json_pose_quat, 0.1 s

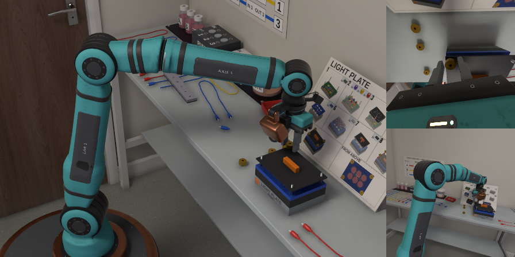R 648 -313 111, 0 0 -100, 32 -95 0, 34. Base. Camera -117 -1504 1110, 30 77 -56, 93 -37 -2
{"arm": {"position": [0.648, -0.313, 0.111], "rotation": [0.001, -0.987, -0.162, 0.000], "gripper": 0.034}, "base": [0.000, 0.000, 0.000]}

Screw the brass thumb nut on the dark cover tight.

{"arm": {"rotation": [0.002, -0.906, -0.424, 0.000]}}
